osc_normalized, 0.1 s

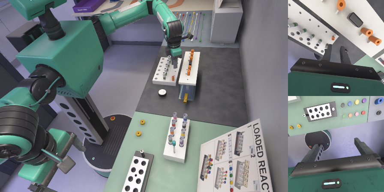R 381 -480 321, 0 0 -100, 0 -100 0, 110. L 548 197 160, 0 0 -100, 45 -89 0, 26. Base. Camera 680 -546 748, -30 61 -74, 95 28 -15

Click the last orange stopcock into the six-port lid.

[0.000, 0.000, 0.000, 0.000, 0.000, 0.000, -1.00, -0.017, 0.012, -0.048, 0.000, 0.000, -0.186, 0.53, 0.000, 0.000, 0.000]
